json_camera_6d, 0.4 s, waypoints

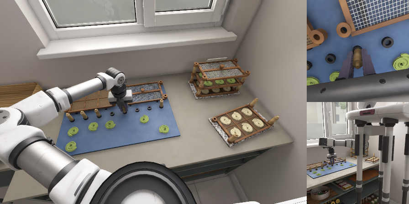R -159 38 745, 1 64 77, 99 -9 7, 17. Base. Head -10 50. Camera 1401, 0 -64 -77
{"arm": {"position": [-0.159, 0.038, 0.745], "rotation": [-0.112, -0.766, 0.633, 0.994, -0.091, 0.066], "gripper": 0.017}, "base": [0.000, 0.000, 0.000], "head": [-0.176, 0.878]}

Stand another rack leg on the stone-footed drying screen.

{"arm": {"position": [-0.159, 0.029, 0.734], "rotation": [-0.113, -0.760, 0.640, 0.994, -0.091, 0.067], "gripper": 0.012}, "base": [0.000, 0.000, 0.000], "head": [-0.175, 0.878]}
